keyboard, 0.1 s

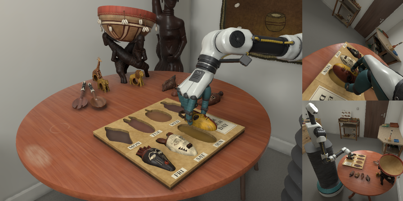R 115 360 639, -1 100 -1, -73 -2 -68, 29, tips 16 14 124, 15 72 125, 7 45 63, -10 43 56, -22 42 51. Base. Camera 436, -2 42 91, 100 4 0

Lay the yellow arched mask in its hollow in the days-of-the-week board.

> f4 x15
